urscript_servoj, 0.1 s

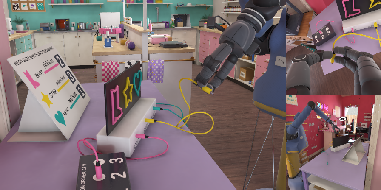R joints 142 -10 -123 96 -61 12 -26, 803 211 218, 62 -12 -77, -65 -63 -42, 1, tips 0 -13 158, 15 10 160, -15 12 160. Torso joints 503. Base. Camera 1203 697 391, -43 -85 -30, -89 46 -1
servoj([2.4854, -0.1797, -2.1444, 1.6685, -1.0562, 0.2014, -0.4503])
rq_move(253)
set_thumb([0.000, -0.013, 0.158])
set_index([0.015, 0.010, 0.160])
set_middle([-0.015, 0.012, 0.160])
set_torso([0.503])
set_base([0.000, 0.000, 0.0000])

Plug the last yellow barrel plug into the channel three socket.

servoj([2.4242, -0.2140, -2.1487, 1.6376, -1.1325, 0.0012, -0.6926])
rq_move(255)
set_thumb([0.000, 0.001, 0.149])
set_index([0.015, -0.003, 0.153])
set_middle([-0.015, -0.001, 0.153])
set_base([0.000, 0.000, 0.0001])
